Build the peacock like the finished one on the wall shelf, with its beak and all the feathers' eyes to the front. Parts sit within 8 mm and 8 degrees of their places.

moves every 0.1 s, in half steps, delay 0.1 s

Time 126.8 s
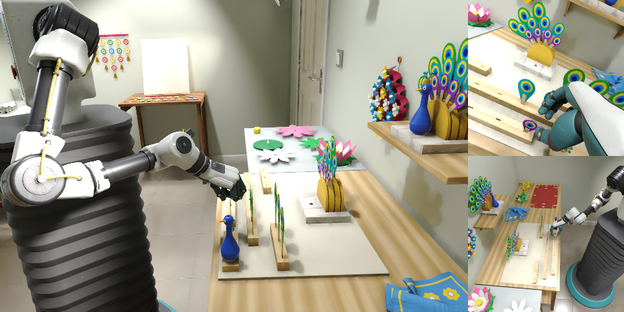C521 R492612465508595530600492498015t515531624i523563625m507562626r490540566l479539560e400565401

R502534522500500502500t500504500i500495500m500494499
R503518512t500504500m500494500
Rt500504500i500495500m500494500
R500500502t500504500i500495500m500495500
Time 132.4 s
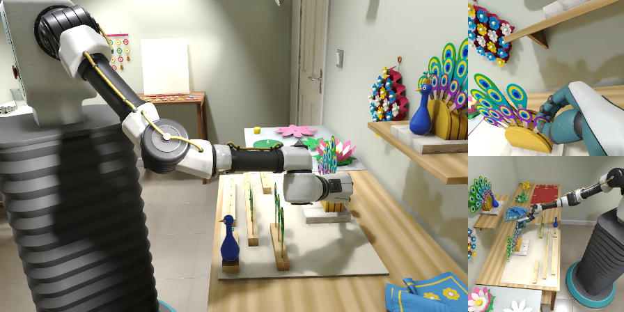C521 R565606467511552585599487495000t515540624i524552625m508550625r490543556l478541551e461556419

Rt500498500i500502500m500502500
Rt500496500i500504500m501504500
R496496500t500490500i501512501m501514499r500499502l500499501
R498490496t500489500i500511500m499514499r501497503l501497503
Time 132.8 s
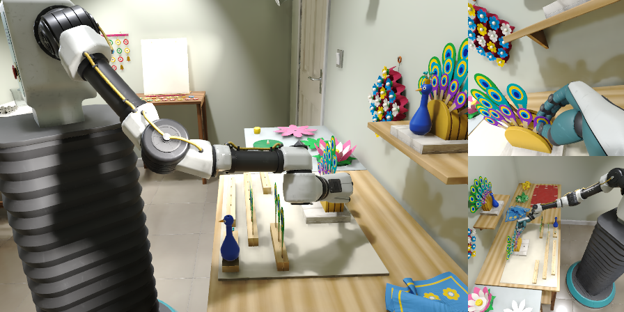C521 R565606468511552585599487495003t515537624i524556625m508554626r490543556l478541551e461556419

R497478484t500494500i500506500m499509500r500498506l501498505
R498468476m498502501r500499504
R495464472494500499500m499499500r500500503
R494464476488500501500m499499500r500500502l500501503
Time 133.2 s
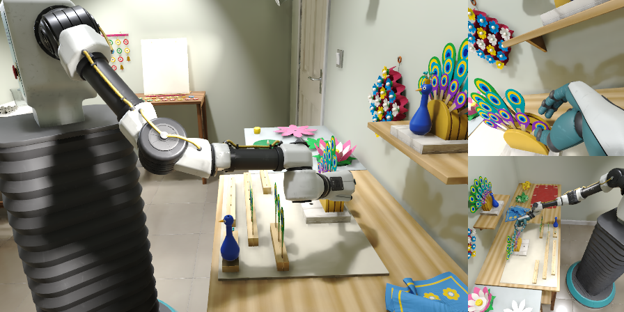C521 R565602464511552585599487495020t515529624i524564625m507565626r490540562l479539556e460555416

R486460479478502502500r500500502l500500504
R478454484472502501500r500500502l500500502
R465448493468502501500r500500502l500500501
R456446500466502501500r500500502
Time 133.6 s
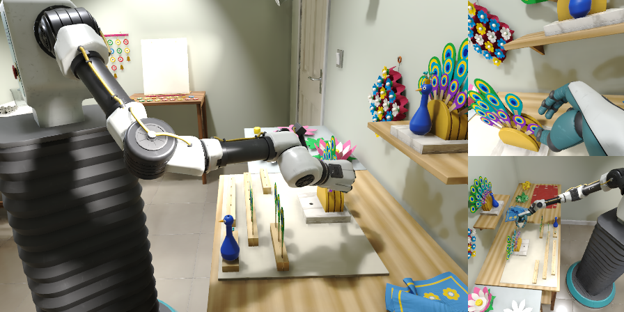C521 R562596460511565575599487497020t515529624i524564625m507564625r490540564l478539559e456553408

R439450510466502501500l501500501
R420454524466504501500
R403462537466504501500
R394474546468502503500
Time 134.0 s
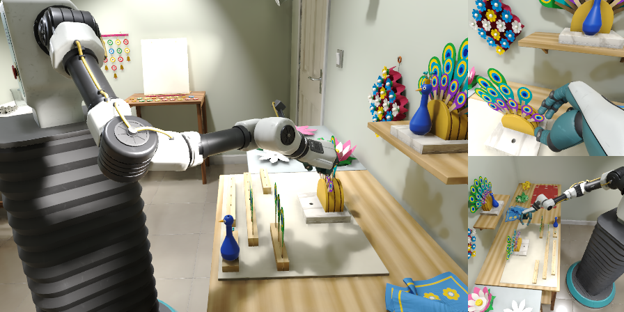C521 R550587461511581558599488498020t515529624i524564625m507564625r490540566l479539560e449549397

R390490547472502503500
R388504543474502502500
R389518537474502502500
R391530532474502504500
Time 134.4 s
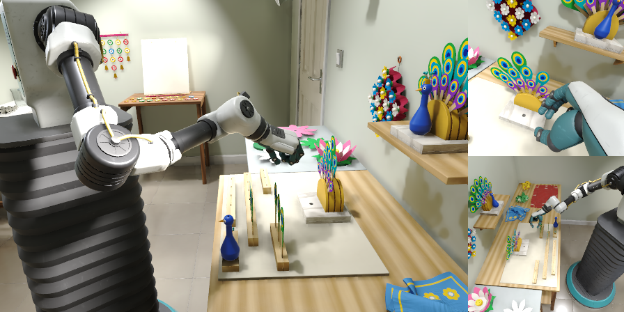C521 R528586469512590541599488498020t515529624i524564625m507564625r490540566l479539560e440552394

R398542530476502504500
R412552528478500504500
R436554524482500504500
R463546518
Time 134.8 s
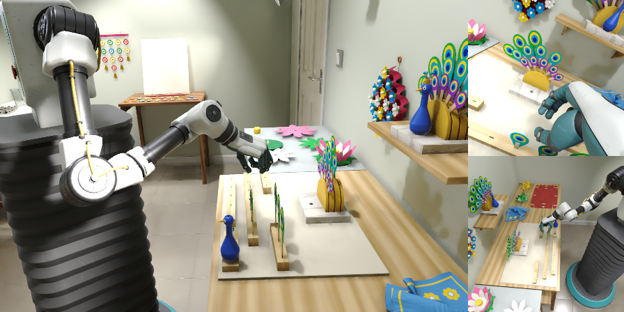C521 R510595474510596527599490498020t515529624i524564625m507564625r490540566l479539560e421571410

R485534511496500500500
hold
hold
R500498502
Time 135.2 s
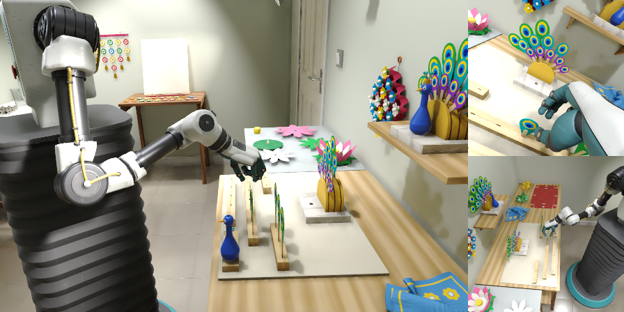C521 R507601475510597524600490498020t515529624i524564625m507564625r490540566l479539560e413576420

hold
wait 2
R500498504
R502500504
hold
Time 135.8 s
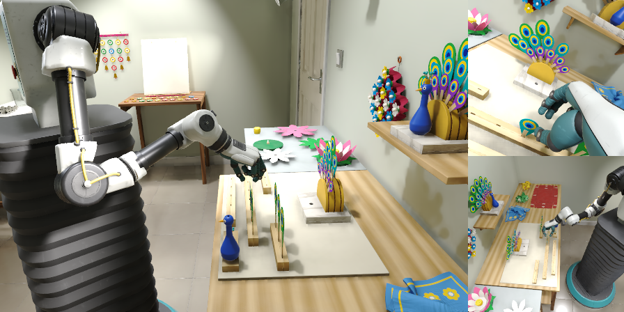C521 R507601475510597524600490498020t515529624i524564625m507564625r490540566l479539560e413576420

hold
hold
R501518512498500502500t500505500i500495500m500495500
R504538522496500504500
R504544526498500504500t499505500i500495500m500495500
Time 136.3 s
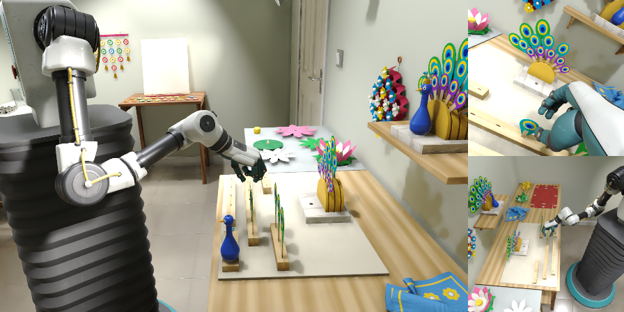C521 R507603476509597523600491498015t516531624i524561625m507562626r490540566l479539560e412578425

R504536520t499504500i500495500m500494500
R501520510t500504500i500495500m500495500
Rt500504500i500495500m500494500
Rt500505500i500494500m500495500
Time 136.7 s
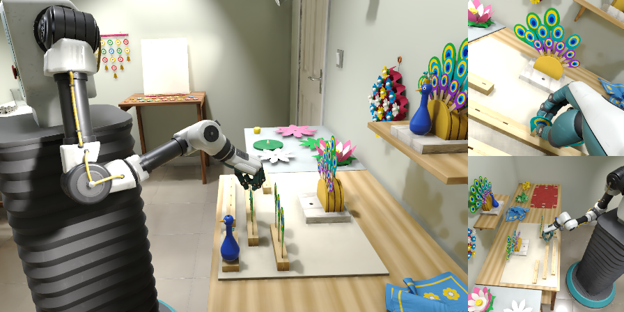C521 R508610479507597523600493499005t515536624i524556626m507556626r490540566l479539560e411579429

Rt500505500m500496500
Rt500502500i500498500m500499500
R500492502t501507497i499497498m499496497r500500499l500500499
R500472504t501513495i498494497m499493496r500500497l500500497
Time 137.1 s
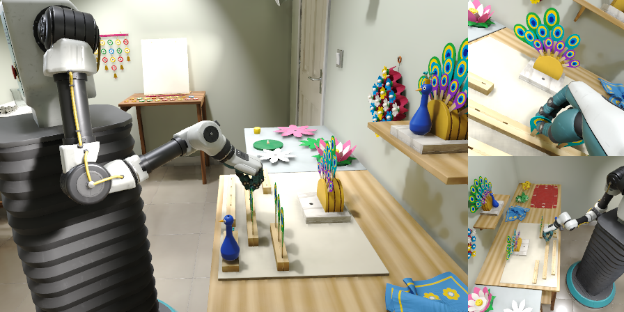C521 R508610479508597523600493498000t515538625i524552626m507552626r490540566l479539560e411579429

R502448504t502517493i497492496m499491495
R513426505504500500500m499492496r500500497l501500497
R528414503508500501500r500500497l501501498
R552410501514500501500l501501498
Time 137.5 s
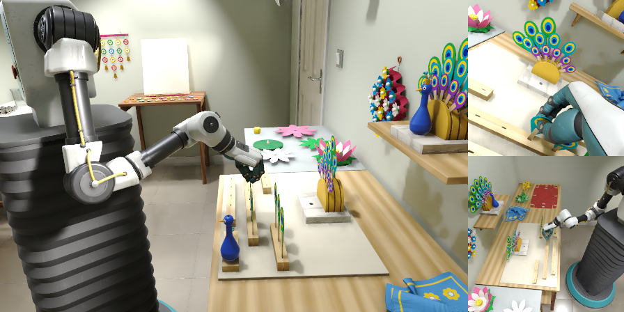C521 R509602479508597524600493498000t515540624i523551625m506551625r490540563l479539557e414579428

R574410495520500500500r500500497l500500498
R589416488524500500500
R595422481524500500500r500501497l500500498
R598432477522500500500
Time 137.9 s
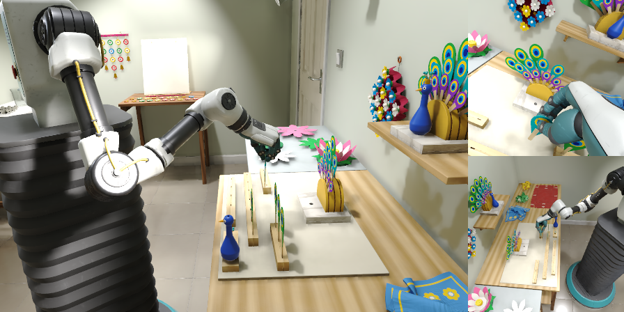C521 R522585479508593535600493497000t515540624i523552625m506551625r490540559l479540554e434569413

R602442470522500498500
R605452462520500498500t502516494r499501498l500501498
R604460456520500498500
R608472450520500498500
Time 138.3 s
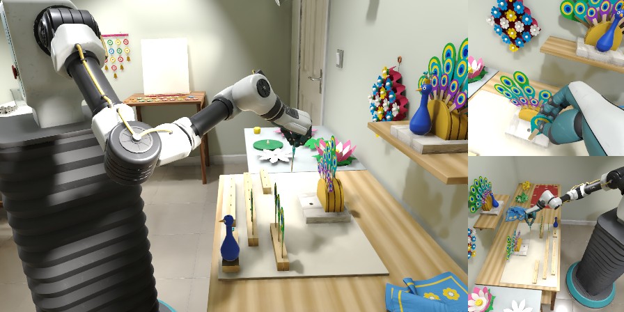C521 R541573473508587549600493497000t515540624i523552625m506551625r490541557l479540552e451551401

R605488446520502498500r500502499l500501499
R595512447522502498500
R578538454524502498500
R552566471526500498500
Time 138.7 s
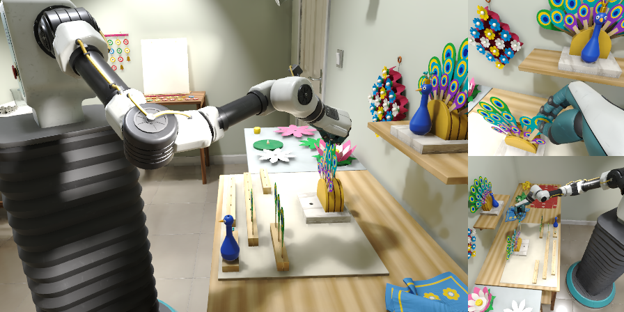C521 R562570463508579561600493496000t515540624i523552625m506551625r490543556l478542551e459545403

R527580487526500498500
R507570505520500498500
R497546512514502499500
R495522513
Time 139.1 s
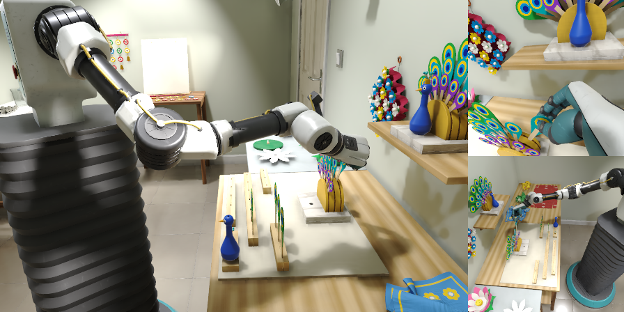C521 R570583459509568573600493494000t515540624i523552625m506551625r490543555l478542550e461549410

hold
hold
hold
hold
Rt501516494
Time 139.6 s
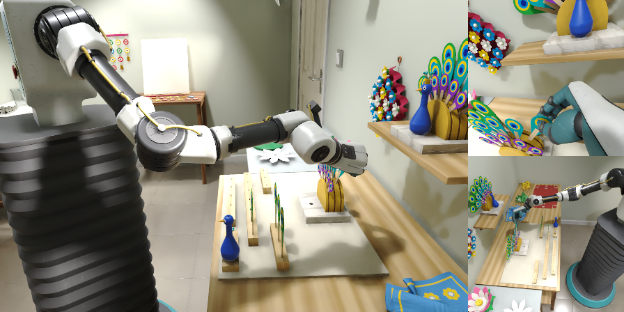C521 R570587460510566575600493494000t515540624i523552625m506551625r490543555l478542550e461551411

hold
R494494501
hold
hold
hold
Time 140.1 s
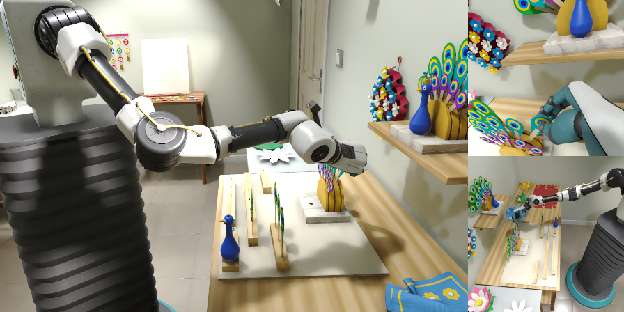C521 R570586460510566575600493494000t514540624i523552625m506551625r490543555l478542550e461551411

R497502506500498500500
R497508512500496498500
R498516518
R498520520
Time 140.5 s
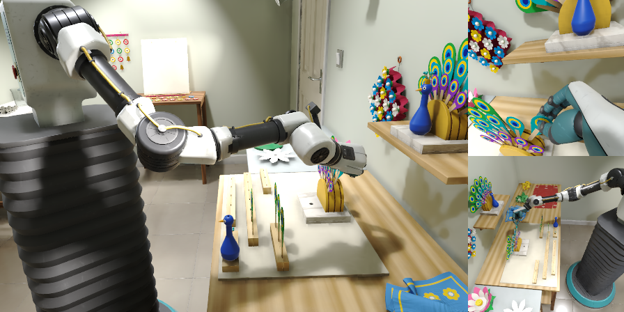C521 R569588462509566575600492495000t514540624i523552625m506551625r490543555l478542550e461551412

R498524520
R498524518
R498524518
R496522518
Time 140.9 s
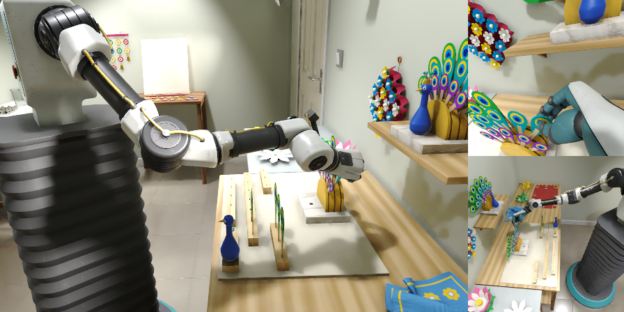C521 R570593465509565575600492495000t514540624i523552625m506551625r490543555l478542550e461554417

R495514513
hold
hold
hold
R498498504t500512496i499494498m500494497
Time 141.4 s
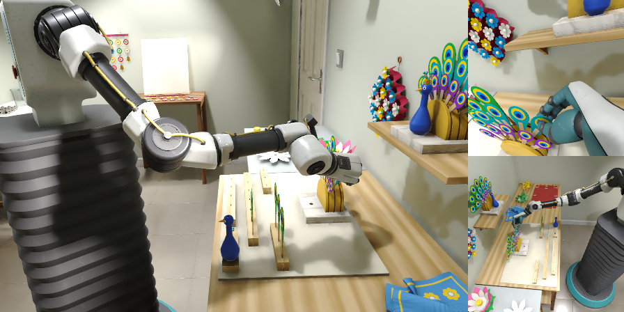C521 R570596467509565575600492495000t514540624i523552625m506551625r490543555l478542550e461556419

R498500504t500504499i500498499m500498499
Rt500499500i500501500m500501500
Rt500497500i500503500m500503500
R496496502t500495500i500505500m500505500
